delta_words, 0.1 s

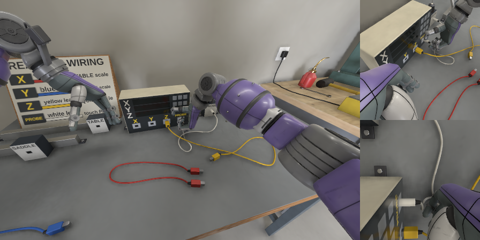R -24 316 446, -87 39 30, 35 92 -20, 28, tips 17 17 110, 16 76 108, 6 44 74, -10 40 66. L -222 206 280, 27 79 -55, -41 -42 -81, 96, tips 15 12 123, 21 -106 124, 4 -106 125, -13 -107 122. Base. Camera 380, 0 58 82, 100 0 0

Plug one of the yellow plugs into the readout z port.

R near 5 tipaway 3 ccw 1 tipright 8 close 10t500507496i501489500m500500500r500500500 L right 0 B500500500
